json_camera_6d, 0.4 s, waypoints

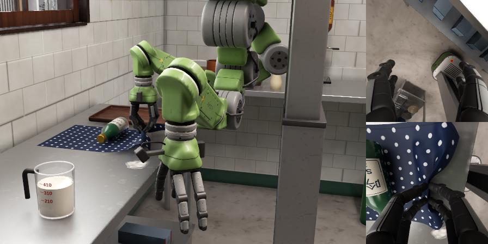R -136 19 1580, -2 96 26, 97 8 -23, 0, tips 18 -5 147, 18 10 147, -18 9 149, -18 -6 149. L -7 171 908, -2 97 26, -36 -25 90, 126, tips 18 74 147, 18 -74 147, -18 -74 147, -18 74 147. Base. Camera 484, 2 -97 -26
{"right": {"position": [-0.136, 0.019, 1.580], "rotation": [0.238, -0.252, 0.938, 0.971, 0.077, -0.225], "gripper": 0.000, "thumb": [0.018, -0.005, 0.147], "index": [0.018, 0.010, 0.147], "middle": [-0.018, 0.009, 0.149], "ring": [-0.018, -0.006, 0.149]}, "left": {"position": [-0.007, 0.171, 0.908], "rotation": [-0.932, 0.079, -0.354, -0.363, -0.250, 0.898], "gripper": 0.126, "thumb": [0.018, 0.074, 0.147], "index": [0.018, -0.074, 0.147], "middle": [-0.018, -0.074, 0.147], "ring": [-0.018, 0.074, 0.147]}, "base": [0.000, 0.000, 0.000]}

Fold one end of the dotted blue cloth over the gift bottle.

{"right": {"position": [-0.136, 0.020, 1.580], "rotation": [0.238, -0.252, 0.938, 0.971, 0.077, -0.226], "gripper": 0.000, "thumb": [0.018, 0.009, 0.140], "index": [0.018, -0.011, 0.137], "middle": [-0.018, -0.016, 0.135], "ring": [-0.018, 0.019, 0.135]}, "left": {"position": [-0.007, 0.171, 0.908], "rotation": [-0.932, 0.079, -0.354, -0.363, -0.250, 0.898], "gripper": 0.126, "thumb": [0.018, 0.074, 0.147], "index": [0.018, -0.074, 0.147], "middle": [-0.018, -0.074, 0.147], "ring": [-0.018, 0.074, 0.147]}, "base": [0.000, 0.000, 0.000]}
